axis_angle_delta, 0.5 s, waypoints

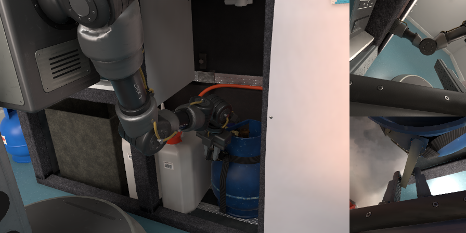R 575 -222 272, 22 20 -96, -17 -96 -24, 25. L 381 147 611, 4 -98 -20, -91 -12 40, 110. Camera -369 -629 889, 79 46 -41, 47 -88 -7

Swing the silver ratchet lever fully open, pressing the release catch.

right position: -0.7 -1.8 -0.3; rotation: 0.26 -0.27 0.93 22.0; gripper: 0.1
left position: 0.0 0.0 0.0
